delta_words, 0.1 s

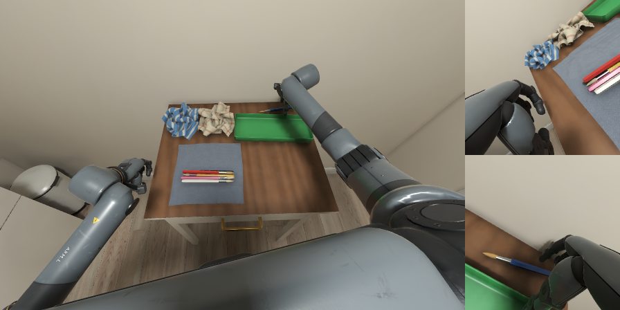R 236 581 650, -1 100 -7, 12 8 99, 48, tips 17 3 126, 28 90 125, 6 44 75, -13 40 67. L -294 577 279, -1 100 0, 4 0 -100, 12, tips 18 -27 107, 26 -66 109, 6 -44 75, -13 -40 66. Base. Head -13 56. Camera 1438, 0 83 55, 100 0 0

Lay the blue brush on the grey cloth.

R left 1 down 1 away 3 tipaway 0 close 5t500501497i499489486m500500499r500500500 L right 0 open 1t500500500i500500500m500500500r500500500 B500500500
